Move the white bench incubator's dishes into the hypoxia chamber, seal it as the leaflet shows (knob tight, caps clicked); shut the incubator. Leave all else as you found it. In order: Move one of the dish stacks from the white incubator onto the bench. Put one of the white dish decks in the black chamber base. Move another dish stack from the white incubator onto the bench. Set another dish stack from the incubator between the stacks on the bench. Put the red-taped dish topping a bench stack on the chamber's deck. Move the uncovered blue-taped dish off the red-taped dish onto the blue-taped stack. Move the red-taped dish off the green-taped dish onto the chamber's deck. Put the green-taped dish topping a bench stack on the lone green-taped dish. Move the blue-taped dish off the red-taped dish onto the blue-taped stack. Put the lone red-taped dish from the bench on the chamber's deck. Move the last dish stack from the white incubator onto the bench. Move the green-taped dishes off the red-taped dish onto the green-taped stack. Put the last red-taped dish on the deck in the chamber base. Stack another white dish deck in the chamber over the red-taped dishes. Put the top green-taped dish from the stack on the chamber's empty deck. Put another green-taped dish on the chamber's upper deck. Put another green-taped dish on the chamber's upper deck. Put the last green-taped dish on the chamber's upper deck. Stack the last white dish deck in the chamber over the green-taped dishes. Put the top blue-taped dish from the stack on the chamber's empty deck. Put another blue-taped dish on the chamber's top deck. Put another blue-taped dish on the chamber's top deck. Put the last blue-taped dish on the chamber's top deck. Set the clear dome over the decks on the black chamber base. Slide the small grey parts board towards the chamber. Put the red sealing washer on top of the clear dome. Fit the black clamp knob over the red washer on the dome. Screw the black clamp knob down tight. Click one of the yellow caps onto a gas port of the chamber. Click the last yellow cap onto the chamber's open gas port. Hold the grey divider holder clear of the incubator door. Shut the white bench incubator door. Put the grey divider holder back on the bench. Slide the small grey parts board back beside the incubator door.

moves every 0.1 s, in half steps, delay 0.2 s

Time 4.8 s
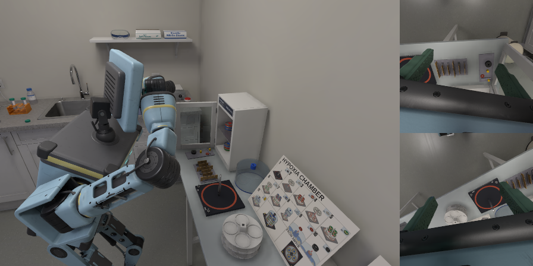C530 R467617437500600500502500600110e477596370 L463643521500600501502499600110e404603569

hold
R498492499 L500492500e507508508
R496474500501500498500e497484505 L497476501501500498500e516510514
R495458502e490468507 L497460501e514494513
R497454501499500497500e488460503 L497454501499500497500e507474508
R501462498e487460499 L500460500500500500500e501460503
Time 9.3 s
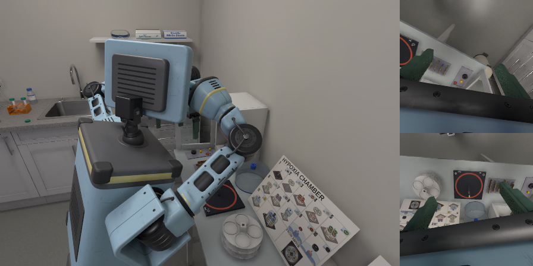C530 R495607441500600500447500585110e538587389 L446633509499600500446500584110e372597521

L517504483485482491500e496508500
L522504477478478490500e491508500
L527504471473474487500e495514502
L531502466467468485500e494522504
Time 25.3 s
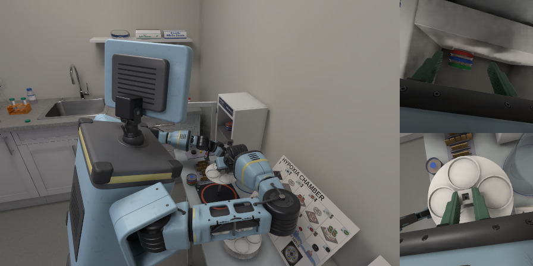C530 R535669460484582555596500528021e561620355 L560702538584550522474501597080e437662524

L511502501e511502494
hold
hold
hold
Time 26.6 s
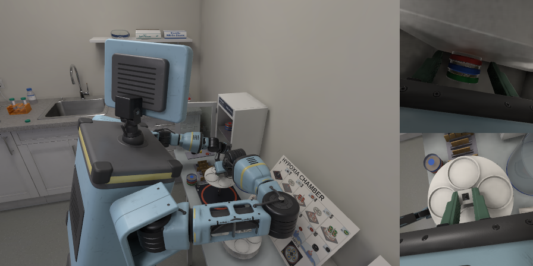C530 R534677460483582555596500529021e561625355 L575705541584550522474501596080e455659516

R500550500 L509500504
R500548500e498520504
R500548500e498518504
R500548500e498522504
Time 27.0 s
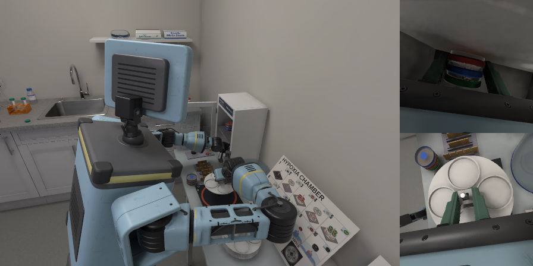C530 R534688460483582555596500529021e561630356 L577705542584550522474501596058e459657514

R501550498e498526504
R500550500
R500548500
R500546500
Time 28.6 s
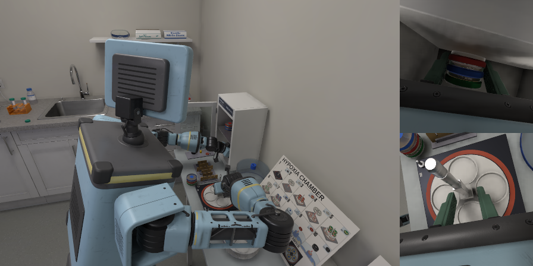C530 R535701455486582556597500524037e561637352 L566702539584550523473501596058e445662521

R525472414499518502500e499480409 L418478486
R526484406499518502500e490488398 L417476488
R526490402500516500500e483492395 L416478487
R528490403500516500500e476490396 L415476489
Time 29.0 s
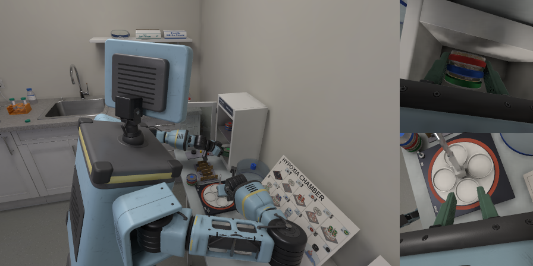C530 R541693435494582557600500510037e560632333 L546697536584550523473501596058e426661527

R527492404499518502500e469492397 L412482490
R529488405500518500500e459488399 L407484496500498500500
R528490403498518499500 L401494500499494502500
R525492408498516499500 L397502503499494502500
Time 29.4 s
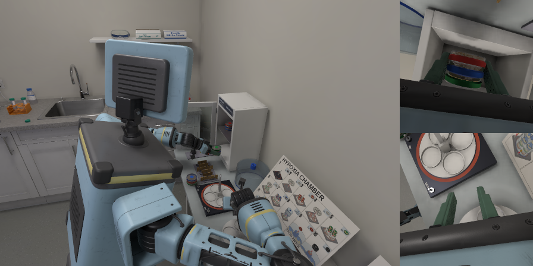C530 R547691414502582558600500496037e553630310 L526693534583550524472501596058e408656531

R523494418500514500500 L395510506500494500500
R518494438500510500500 L397522507500492500500
R512496459499508502500 L400534506500492500500
R507498481 L406546507500492500500
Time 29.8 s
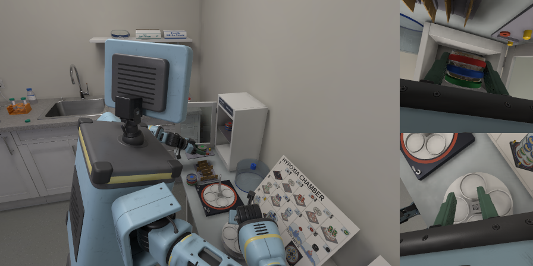C530 R552689398508582557599500487037e542629293 L504695535582550529467500594058e388649530

L415556507500492500500
L432558503499494502500
L450556503499494502500
L472546502500496500500e496502498
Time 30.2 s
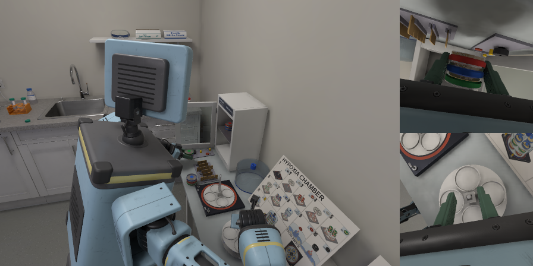C530 R552689397508582557599501486037e540629291 L488705535580550532463500593058e376643527

L489536499e503512499
L499518502
hold
hold
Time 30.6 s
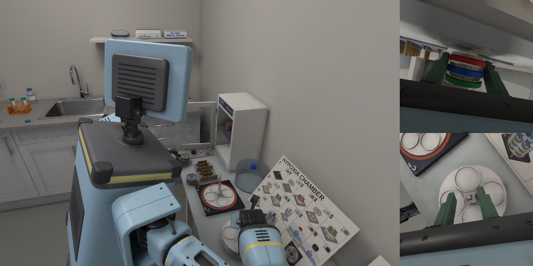C530 R552689397508582557599501486037e540629291 L485713535580550533461500592058e376645526

hold
hold
L500504500
L500508500
L500508500
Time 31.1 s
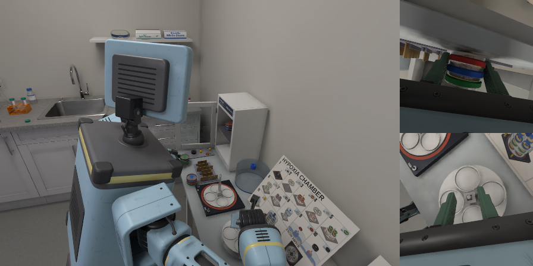C530 R552689397508582557599501486037e540629291 L485713536580550533461500592058e376645526

L500508500
L500500500
hold
hold
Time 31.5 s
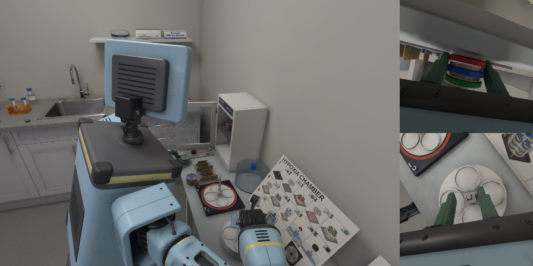C530 R552689397508582557599501486037e540629291 L485714535580550533461501592058e376646526

hold
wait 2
L500500500500500500514
hold
hold
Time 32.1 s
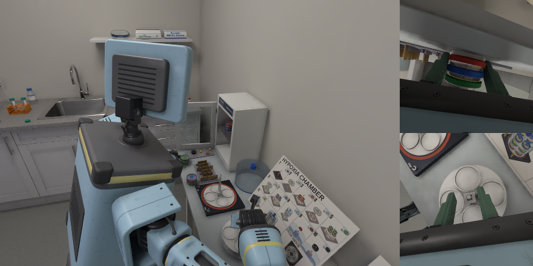C530 R552689397508582557599501486037e540629291 L485714536580550533461500592064e376646526

hold
L498498499
L491484496
L484466492
L486444493499498502500
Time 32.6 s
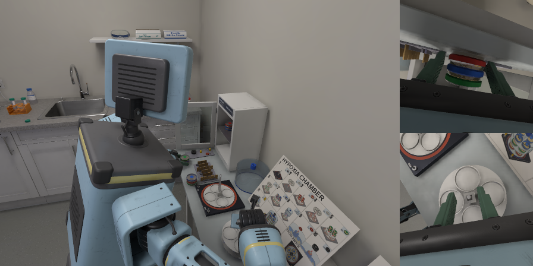C530 R552689397508582557599501486037e540629291 L484712535580550533461500592072e376644526

L495430497499496502500
L527428508
L561436520499498502500
L580440527499498502500
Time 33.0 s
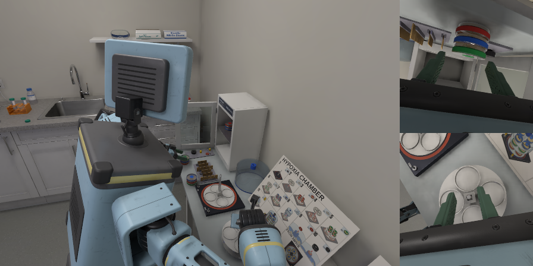C530 R552689397508582557599500486037e540629291 L484699535579551535459500591072e374635527

L581440529499498502500
L579440528499498502500
L580440527499496502500
L580440527
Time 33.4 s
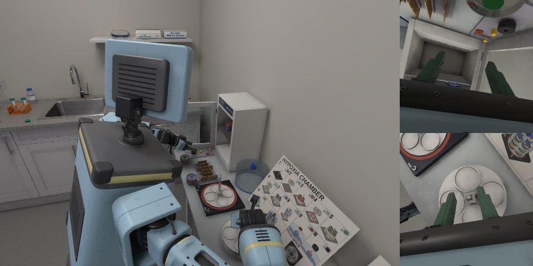C530 R552689397508582557599501486037e540629291 L501686541577552536458500591072e384645530

L580440527499498502500
L579440528499496502500
L579442528e589506509
L579450528e589498504
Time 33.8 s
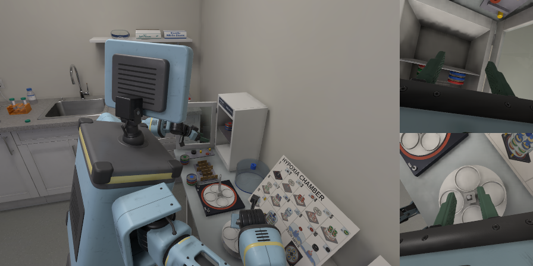C530 R552689397508582557599500486037e540629291 L521672548575554538455501589072e402651532

L577460529502498501500
L571476531
L564492532500498500500
L552498526
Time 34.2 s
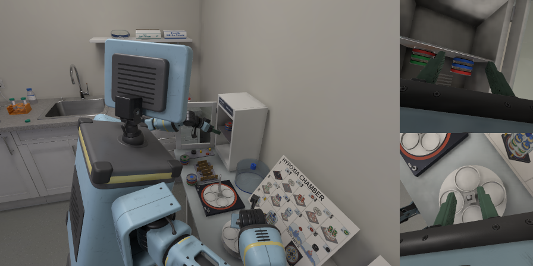C530 R552689397508582557599501486037e540629291 L537665555574555538454500589072e420651532

L537502520
L519502511
L506502505500500500500
hold
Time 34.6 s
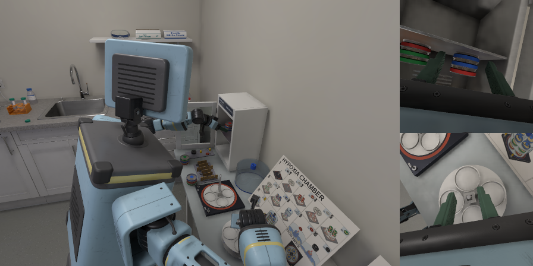C530 R552689397508582557599501486037e540629291 L544665559574555539454500589072e429651531

hold
L509504509
L521506516
L530506521
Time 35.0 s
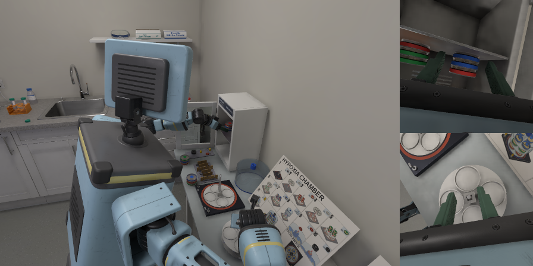C530 R552689397508582557599500486037e540629291 L546666560574555539454500589072e430651530

L535504521
L535504519
L533502515
L524500511
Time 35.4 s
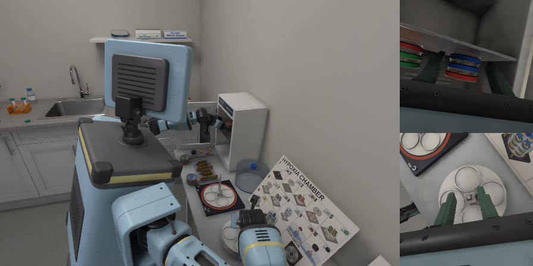C530 R552689397508582557599501486037e540629291 L552667564574555538454500589072e437650528

L514500509
L506500505
hold
hold
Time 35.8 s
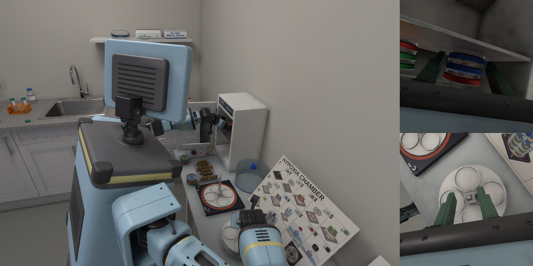C530 R552689397508582557599501486037e540629291 L556667566574555539454500589072e442650527

L500500500500500500481
hold
hold
hold
hold
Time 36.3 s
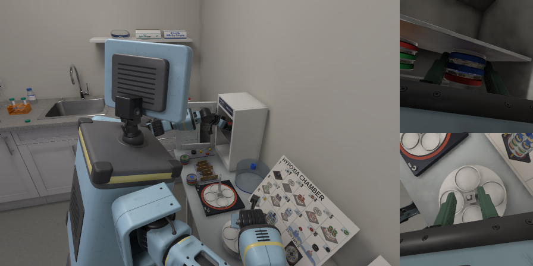C530 R552689397508582557599501486037e540629291 L556667566574555539454500589058e442650527

hold
L493492497
L485488491
L467490485e464498516
L451498477e447502519
L439500469e434506518
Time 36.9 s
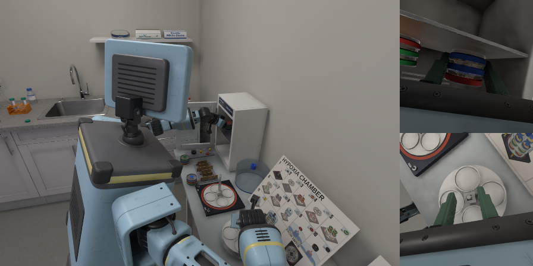C530 R552689397508582557599501486037e540629291 L552665564574555539454500589058e438650529

L435498465
L429500462
L426502461
L426502456
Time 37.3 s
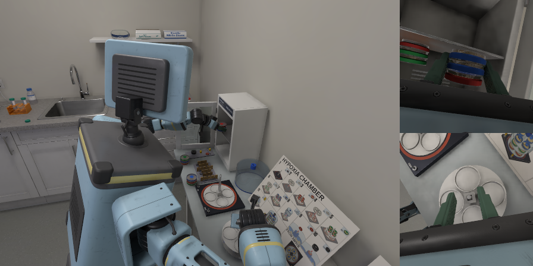C530 R552689397508582557599501486037e540629291 L536665555574554539454500589058e423651532

L426502450500502500500
L428502442500504500500
L429504434499506502500e428478502
L430510427499508502500e432474499
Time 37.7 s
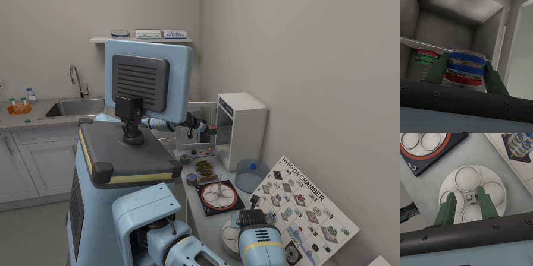C530 R552689397508582557599501486037e540629291 L523665546575554538455500589058e407650533

L433522426500508500500e434478495
L438540434500508500500
L444556441497506501500
L453572449497506501500
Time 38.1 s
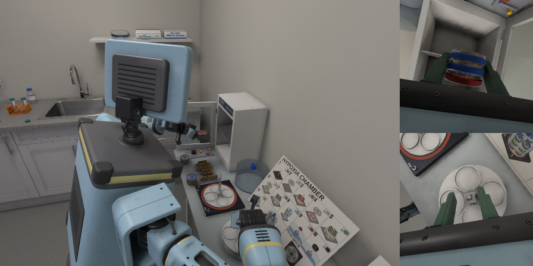C530 R552689397508582557599501486037e540629291 L508669530577554534460500592058e392645532

L461582455500508500500
L463586461500508500500
L464588463500506500500
L466588464500506500500
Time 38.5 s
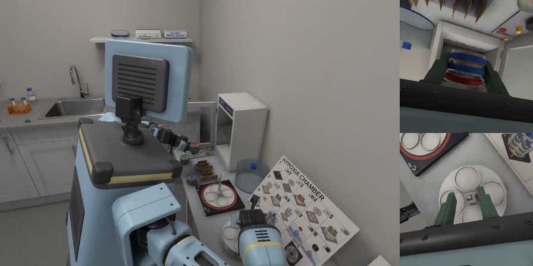C530 R552689397508582557599501486037e540629291 L499686520578554530465500594058e384646529

L470586466500506500500
L475576473
L483566481500502500500e498524490
L492550489
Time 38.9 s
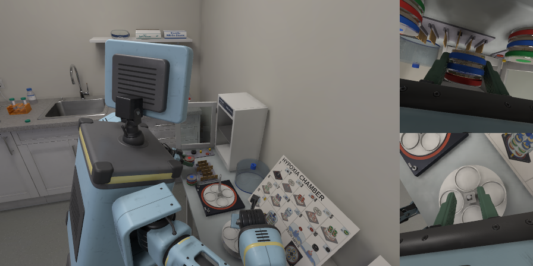C530 R552689397508582557599501486037e540629291 L492706513580554526469500595058e381652526

L497534496
L500518500499500502500
L500504500
L500500500
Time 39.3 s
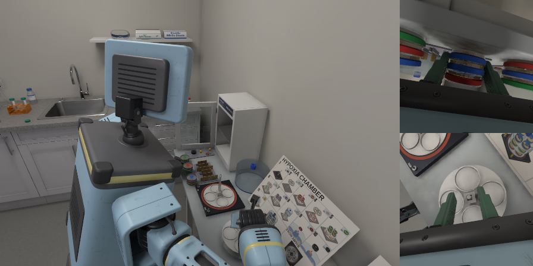C530 R552689397508582557599501486037e540629291 L491712512580555526469500595058e381655525

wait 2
L500502500
L500506500
L500508500
L500508500
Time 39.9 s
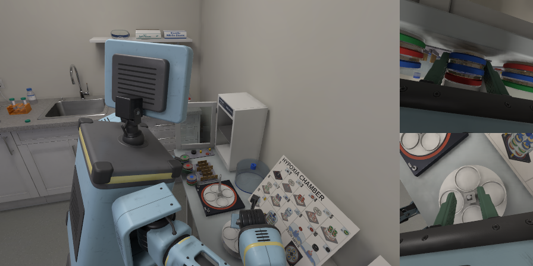C530 R552689397508582557599501486037e540629291 L491712512580555526469500595058e381655525

L500508500
L500500500
hold
hold
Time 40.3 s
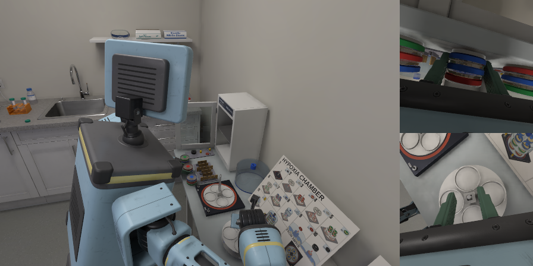C530 R552689397508582557599500486037e540629291 L491713512580554526469500595058e381656525

hold
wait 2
L500500500500500500516
L499500502
hold
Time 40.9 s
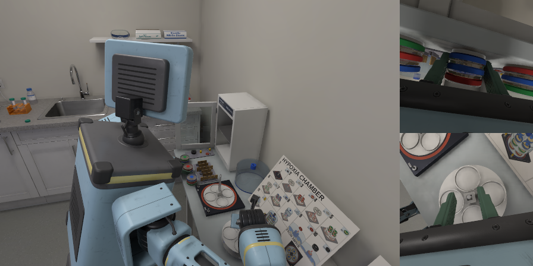C530 R552689397508582557599501486037e540629291 L491713512580555526469500595061e381656525

hold
hold
L498494499498506508500
L493486497496512518500
L491478496494518526500
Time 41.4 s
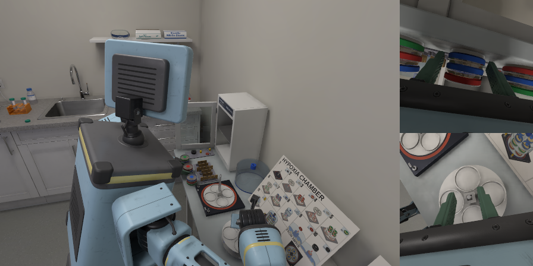C530 R552689397508582557599501486037e540629291 L491713512579555525469500595074e381655525

L487478494494520531500
L489476495494520531500
L489478495494520531500
L489478495496520531500
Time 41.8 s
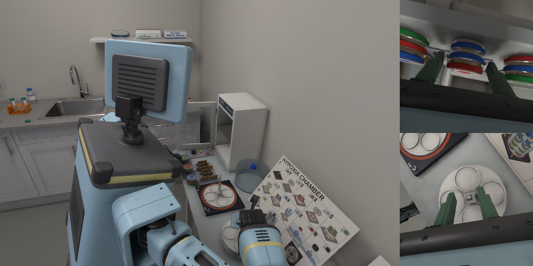C530 R552689397508582557599500486037e540629291 L489708511568573512483499599074e382645529

L489478495498520532500
L491476496498520532500
L495476497500520533500
L496476498500520533500
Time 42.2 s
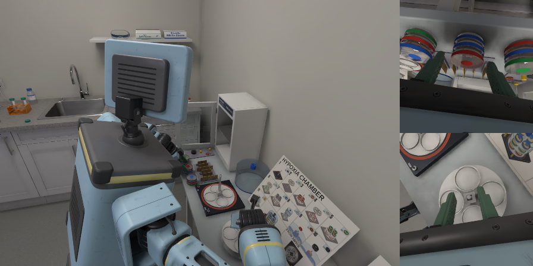C530 R552689397508582557599501486037e540629291 L486703510550587502498499600074e387643531

L501476498503520532500
L503476499503520530500
L506478501505520531500
L507488503507518532500
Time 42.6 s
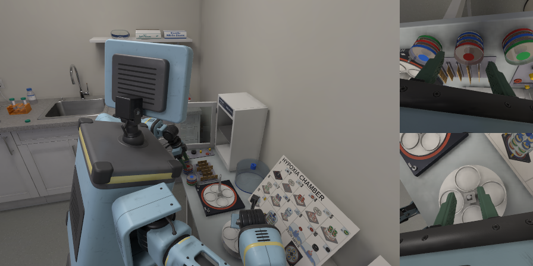C530 R552689397508582557599501486037e540629291 L486698510531595497511499599074e397645533

L510500502507518532500
L512512503508518530500
L512516503508516526500
L508512502506510516500
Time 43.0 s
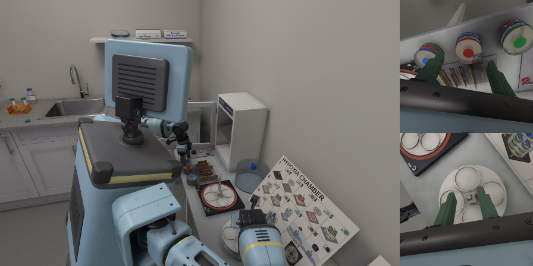C530 R552689397508582557599501486037e540629291 L488697511504600499527500596074e413647534

hold
hold
L497514501500500500500
L498528504
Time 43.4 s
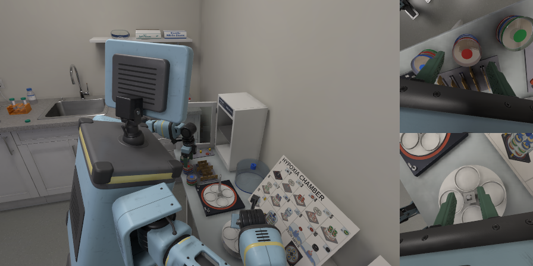C530 R552689397508582557599501486037e540629291 L489699511497600501531500595074e418649533

L498534504
L501532503
L500526500
L500518500
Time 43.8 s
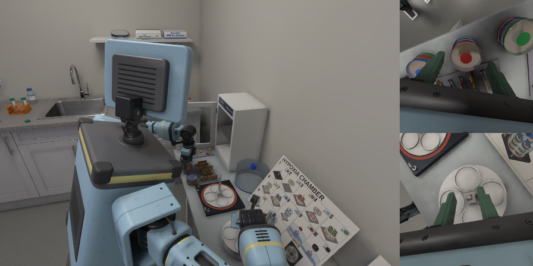C530 R552689397508582557599501486037e540629291 L489705512497600501532500595074e417651532

hold
hold
L500500500500500500479
hold
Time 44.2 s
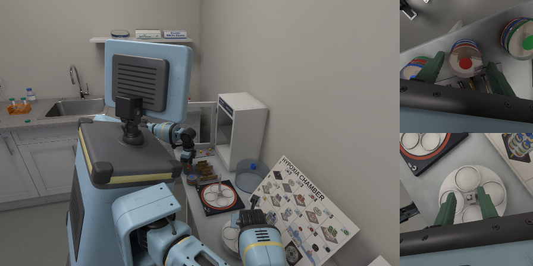C530 R552689397508582557599501486037e540629291 L489707512497600501531500595074e417652532

hold
hold
hold
hold
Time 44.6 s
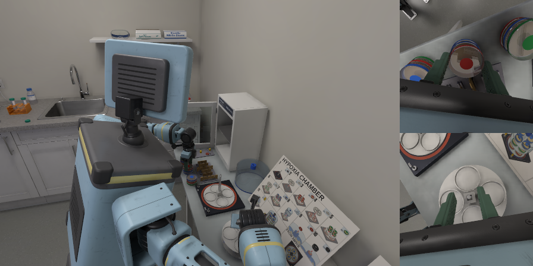C530 R552689397508582557599501486037e540629291 L489707512497600501531500595058e417652532

L507484494
L519468487
L541458473
L558456461
L577462450e590494483
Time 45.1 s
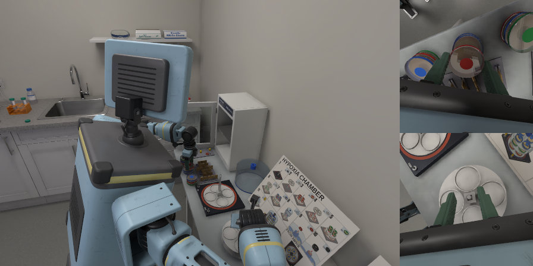C530 R552689397508582557599500486037e540629291 L495701508497600501531500595058e422651532

L585474445
L590484441
L590492441
L592496440
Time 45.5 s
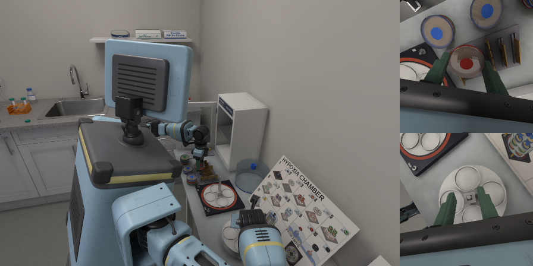C530 R552689397508582557599501486037e540629291 L511696497497600501531500595058e443651526

L592498440
L592500440
L592500441
L591500439
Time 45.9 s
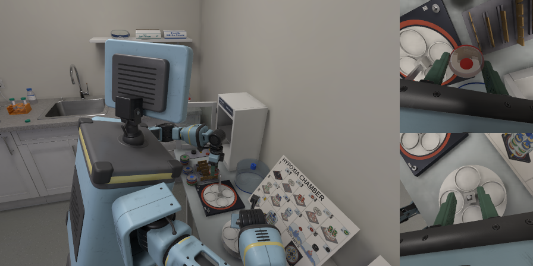C530 R552689397508582557599500486037e540629291 L531695485497600501531500595058e463650513

L585504436
L557522436
L528536440e528508454
L509536453e513512473
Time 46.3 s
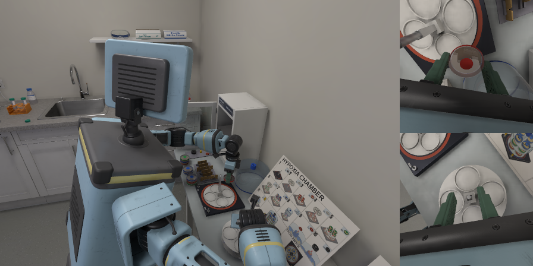C530 R552689397508582557599501486037e540629291 L548697471497600502531500595058e478648497

L502524468
L500514482
hold
hold
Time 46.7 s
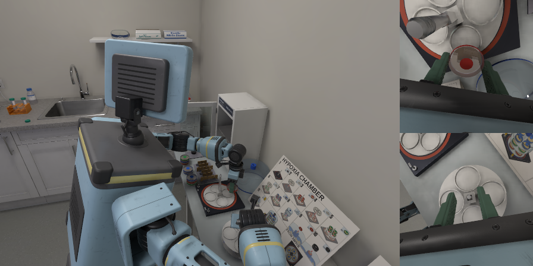C530 R552689397508582557599501486037e540629291 L549703463497600502531499595058e480651493

hold
L488510503
L476520504
L472526507
L478524505
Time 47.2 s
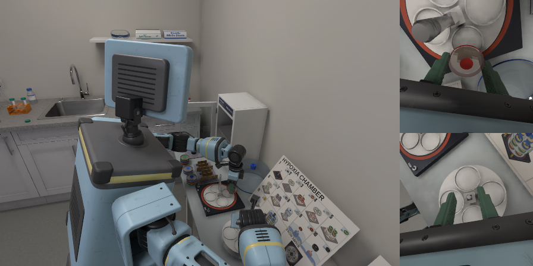C530 R552689397508582557599501486037e540629291 L547705464497600502531499595058e478653495

L488522503499500502500
L496518500
L500512500
hold
